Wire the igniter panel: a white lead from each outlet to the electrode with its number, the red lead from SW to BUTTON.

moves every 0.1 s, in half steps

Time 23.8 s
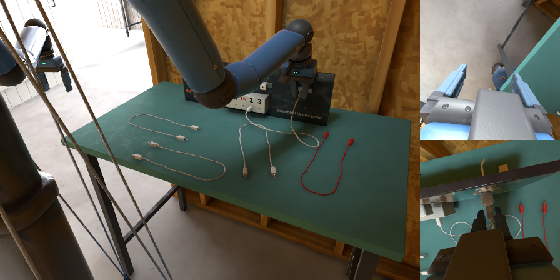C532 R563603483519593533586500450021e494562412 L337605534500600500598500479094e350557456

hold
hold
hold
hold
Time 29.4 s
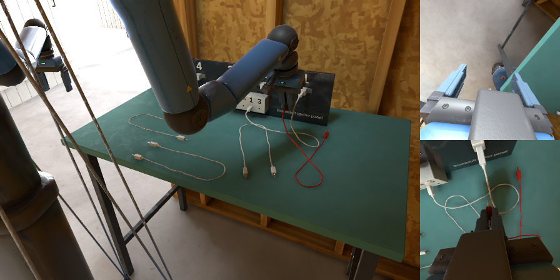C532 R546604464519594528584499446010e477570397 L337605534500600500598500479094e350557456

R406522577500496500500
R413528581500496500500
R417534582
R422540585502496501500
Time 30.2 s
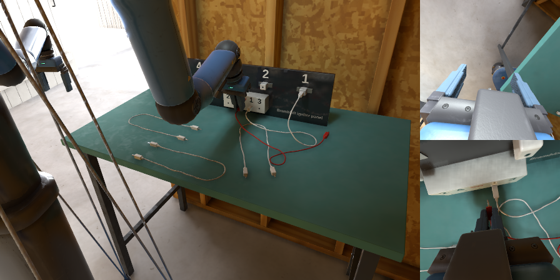C532 R515619497518594529586499449010e473568408 L337605534500600500598500479094e350557456

R502524530
R503512514
R501502503
R501498498500500500500
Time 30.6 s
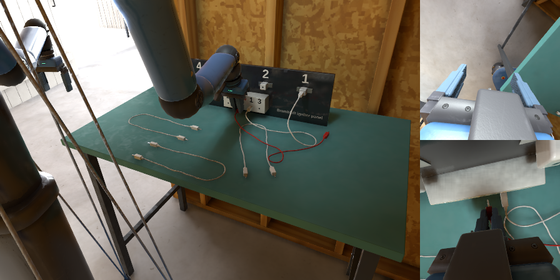C532 R514623503517594530587500450010e474567411 L337605534500600500598500479094e350557456

hold
hold
R504500505
R506500509
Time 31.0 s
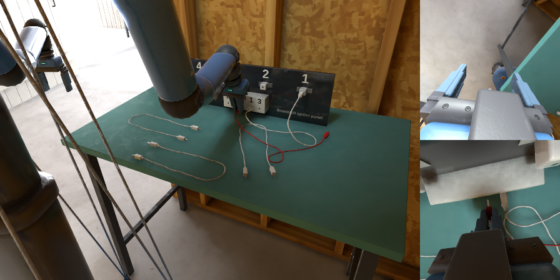C532 R514623503517594529587500450010e475567411 L337605534500600500598500479094e350557456

R506498509
R506498509501500498500
R507498512
R507500514
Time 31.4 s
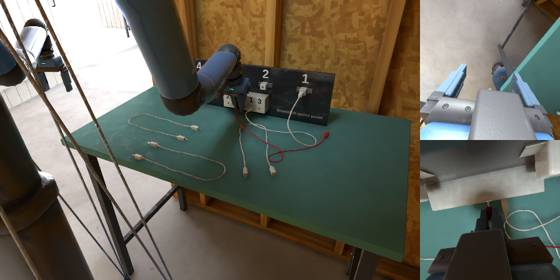C532 R515623505517594530587500450010e476566413 L337605534500600500598500479094e350557456

R511500519
R515500524503500499500
R515502524504500498500
R517502528
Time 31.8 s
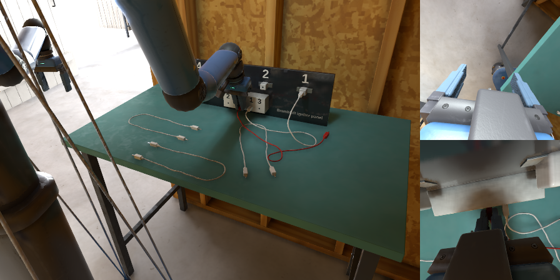C532 R516623507517594529587500450010e477565416 L336604533500600500598500479094e350557456

R517502525
R514502522 L504502505
R510502514
R504500505503500499500
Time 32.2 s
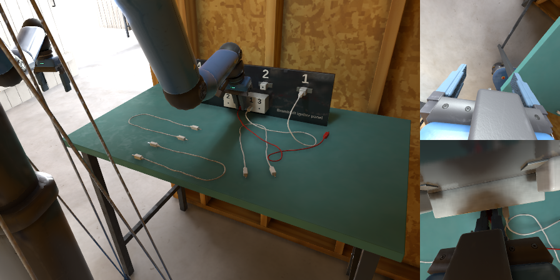C532 R517623507517594529587500450010e477565417 L336604533500600500598500479094e350557456

R500500500502500501500
R499500497500500500500
R499500497
hold
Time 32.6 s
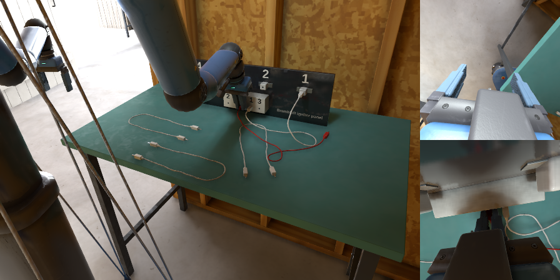C532 R517623507517594529587500450010e477565416 L337605534500600500598500479094e350557456

hold
hold
R499500497500500500511
hold
hold
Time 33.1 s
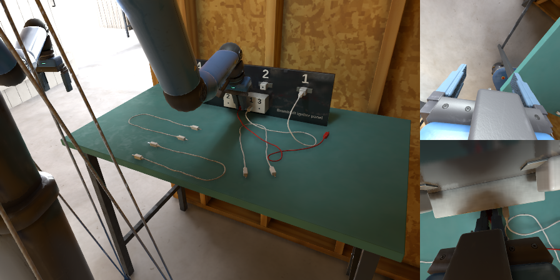C532 R517623507517594529587500450010e477565416 L337605534500600500598500479094e350557456

hold
hold
hold
hold
hold
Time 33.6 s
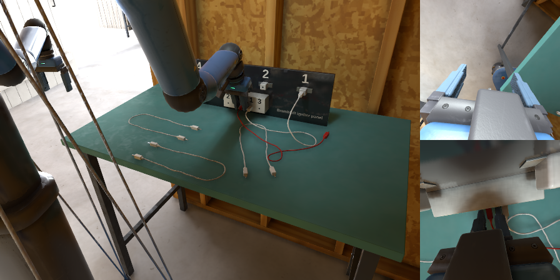C532 R517623507517594529587500450021e477565416 L337605534500600500598500479094e350557456

R499484494
R503464485
R519446472
R539432459
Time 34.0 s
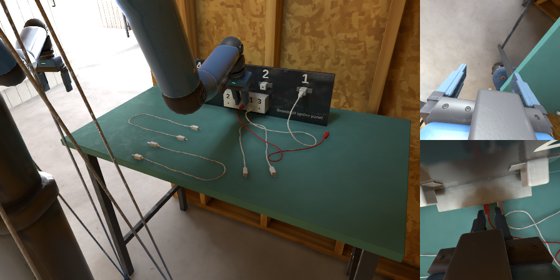C532 R518616504517594529587500450021e476566413 L337605534500600500598500479094e350557456

R563430448499502502500
R581436443
R591444443500502500500
R597452444
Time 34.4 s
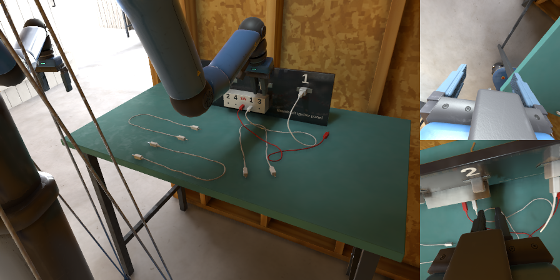C532 R535602492517594529586500449021e481566411 L337605534500600500598500479094e350557456

R601462442
R602472440498502499500
R604488442
R605506440500504500500
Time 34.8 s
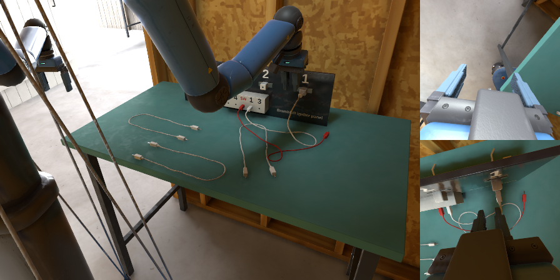C532 R558596479517594529586500448021e491563410 L337605534500600500598500479094e350557456

R600530444
R592548448
R573558459499502497500
R554558469
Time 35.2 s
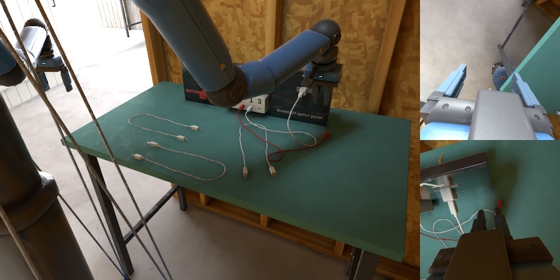C532 R576603469517594529585501447021e501560409 L337605534500600500598500479094e350557456

R531548482
R512534493500502500500
R501518498
R500504500
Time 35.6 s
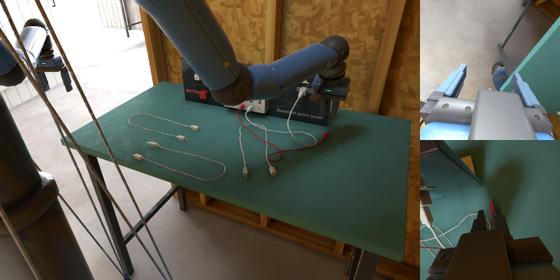C532 R582613466518594529584500446021e503559408 L337605534500600500598500479094e350557456

hold
hold
R500506500500502500500
R500514500500506500500
